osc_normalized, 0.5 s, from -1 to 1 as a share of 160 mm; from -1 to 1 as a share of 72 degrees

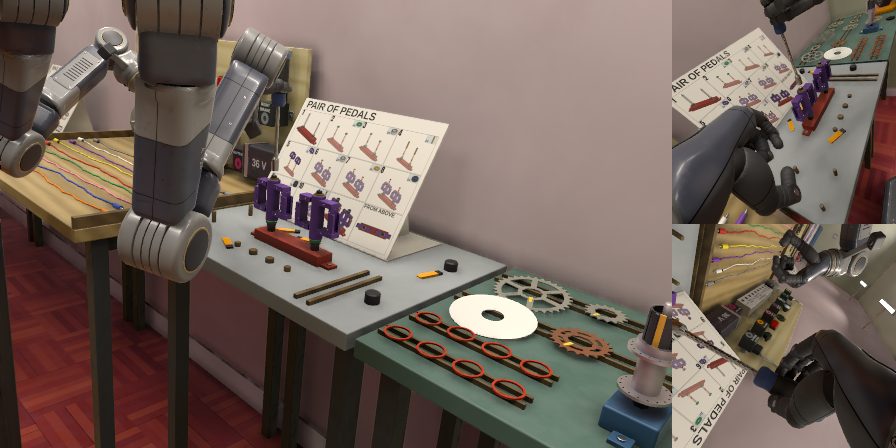R 457 55 308, 96 21 -17, -22 97 -5, 23, tips 15 27 124, 21 63 125, 5 66 125, -12 66 122, -28 63 109. L 369 264 179, -7 -35 -93, -70 69 -20, 14, tips 18 -27 106, 17 -67 108, 6 -44 74, -10 -40 66, -21 -39 60. Base. Camera -260 -757 390, 72 63 -30, 68 -73 9

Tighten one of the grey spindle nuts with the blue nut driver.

[-0.005, 0.003, -0.030, 0.006, -0.006, 0.000, 0.83, 0.000, 0.000, 0.000, 0.000, 0.000, 0.000, 0.000, 0.000, 0.000, 0.000, 0.000, 0.000, 0.000, 0.000, 0.000, 0.000, 0.000, 0.000, 0.000, 0.000, 0.000, 0.72, 0.000, 0.000, 0.000, 0.000, 0.000, 0.000, 0.000, 0.000, 0.000, 0.000, 0.000, 0.000, 0.000, 0.000, 0.000, 0.000, 0.000, 0.000]
